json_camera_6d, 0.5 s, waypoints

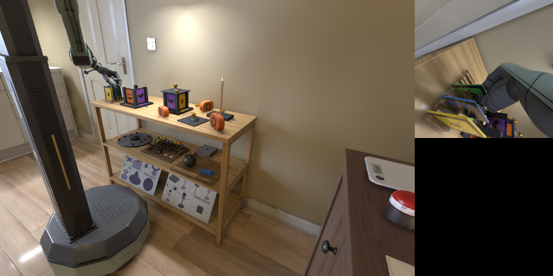R -694 -390 1517, 46 88 8, 51 -34 79, 0, tips 21 51 146, 28 68 148, 5 68 147, -13 48 80. Base. Camera 1185, 3 -91 -42
{"arm": {"position": [-0.694, -0.390, 1.517], "rotation": [-0.722, 0.324, 0.611, 0.514, -0.340, 0.788], "gripper": 0.000, "thumb": [0.021, 0.051, 0.146], "index": [0.028, 0.068, 0.148], "middle": [0.005, 0.068, 0.147], "ring": [-0.013, 0.048, 0.080]}, "base": [0.000, 0.000, 0.000]}

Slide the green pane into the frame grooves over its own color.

{"arm": {"position": [-0.689, -0.436, 1.497], "rotation": [-0.777, 0.365, 0.513, 0.381, -0.376, 0.845], "gripper": 0.000, "thumb": [0.024, 0.071, 0.137], "index": [0.027, 0.058, 0.144], "middle": [0.006, 0.058, 0.143], "ring": [-0.013, 0.049, 0.079]}, "base": [0.000, 0.000, 0.000]}
